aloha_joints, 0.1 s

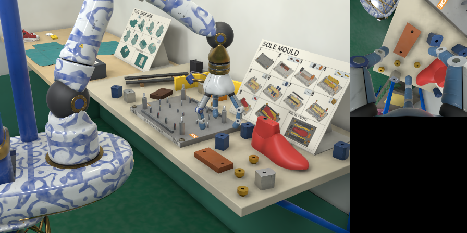R joints -27 22 -40 109 17 55 -36, 475 -44 957, 0 0 -100, 97 26 0, 91, tips 0 -54 147, 46 27 147, -46 27 147. Torso joints 504. Base. Camera 3 -1143 1487, 27 88 -40, 95 -30 -1
[-0.466, 0.376, -0.692, 1.911, 0.294, 0.955, -0.623, 0.64, 0.000, -0.054, 0.147, 0.046, 0.027, 0.147, -0.046, 0.027, 0.147, 0.504, 0.000, 0.000, 0.000]

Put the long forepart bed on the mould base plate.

[-0.461, 0.384, -0.686, 1.918, 0.301, 0.940, -0.631, 0.64, 0.000, -0.054, 0.147, 0.047, 0.027, 0.147, -0.047, 0.027, 0.147, 0.504, 0.000, 0.000, 0.000]
